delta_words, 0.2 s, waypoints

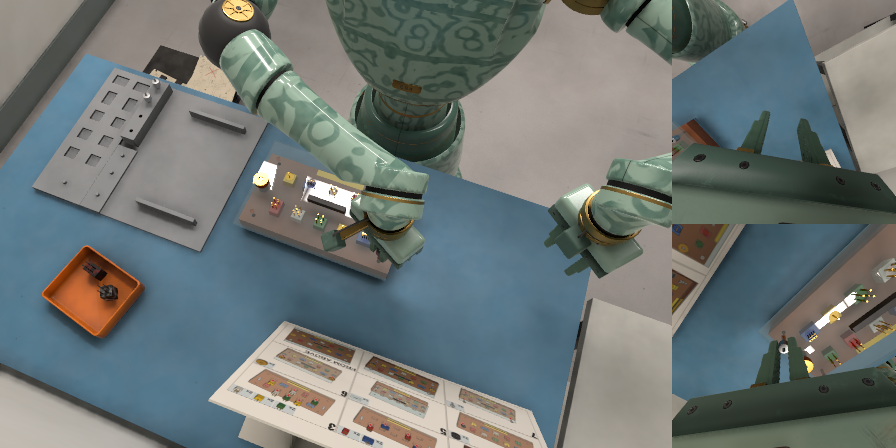R 65 760 274, 0 100 0, -62 0 78, 12. L 332 708 248, 0 100 1, 47 1 -88, 40. Base. Camera 1671, -1 92 39, 100 1 0

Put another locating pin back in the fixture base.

R down 9 near 1 tipaway 0 close 12 L right 0 B500500500
